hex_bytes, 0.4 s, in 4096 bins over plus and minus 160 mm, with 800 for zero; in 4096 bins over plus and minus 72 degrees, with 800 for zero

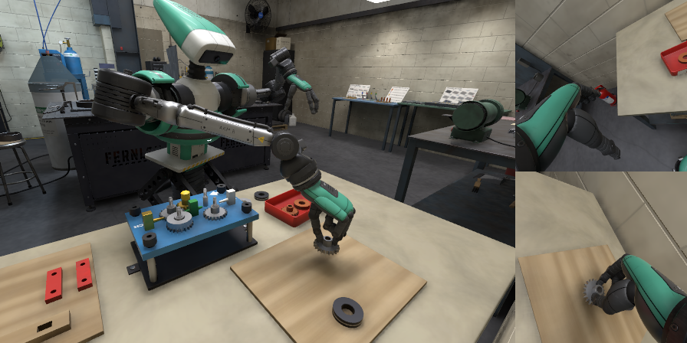R 157 317 438, 0 100 0, 96 0 -27, 6, tips 16 31 124, 16 60 126, 6 44 63, -10 41 57, -22 41 51. L 172 131 1026, 1 100 0, -87 1 49, 96, tips 15 12 123, 21 -106 124, 4 -106 125, -13 -107 122, -28 -104 102. Base. Camera 383, 1 36 93, 100 -3 0

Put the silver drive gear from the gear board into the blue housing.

8098007F7800800800FFF800800800800800800800800800800800800800800800800800800800800800000800800800800800800800800800800800800800800800800800800
